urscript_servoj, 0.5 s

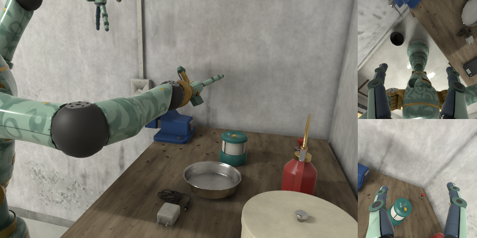R joints 96 60 -90 96 18 -10 123, 574 -190 251, 90 44 -4, 37 -68 63, 83, tips 0 -50 96, 0 49 97. L joints 157 10 -122 66 -29 105 -45, 356 34 400, 0 0 -100, 0 -100 0, 83, tips 0 50 96, 0 -49 97. Torso joints 369. Camera 129 -837 416, 46 83 -31, 88 -48 1
servoj([1.6706, 1.0517, -1.5749, 1.6797, 0.3212, -0.1792, 2.1514]) # right
rq_move(0) # right
set_thumb([0.000, -0.050, 0.096]) # right
set_index([0.000, 0.049, 0.097]) # right
servoj([2.7448, 0.1795, -2.1338, 1.1516, -0.5121, 1.8281, -0.7810]) # left
rq_move(0) # left
set_thumb([0.000, 0.050, 0.096]) # left
set_index([0.000, -0.049, 0.097]) # left
set_torso([0.369])

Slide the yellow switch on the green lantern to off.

servoj([1.6387, 0.9047, -1.5279, 1.6183, 0.4708, -0.5010, 2.2908]) # right
set_thumb([0.000, -0.049, 0.096]) # right
